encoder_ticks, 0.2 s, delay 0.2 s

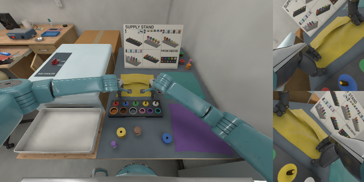R joints 49 21 -55 96 15 -81 54, 548 -96 15, 1 0 -100, 100 0 1, 39, tips 15 20 124, 21 73 126, 4 73 125. L joints 77 29 -94 96 33 -69 81, 549 100 15, 1 0 -100, -100 0 -1, 38, tips 15 -20 124, 21 -73 126, 4 -73 125. Torso joints 310. Base. Head 0 50. Camera 143 0 521, 64 0 -77, 0 -100 0
2605,2285,1417,3139,2224,1122,2664,39,15,20,124,21,73,126,4,73,125,2927,2377,974,3145,2421,1266,2973,38,15,-20,124,21,-73,126,4,-73,125,310,0,0,2048,2049,2621

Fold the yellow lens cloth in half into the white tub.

2603,2285,1415,3136,2223,1125,2664,7,17,46,119,20,54,122,4,61,123,2925,2376,973,3141,2424,1269,2971,21,15,-30,124,21,-69,125,4,-62,125,310,0,0,2048,2048,2621
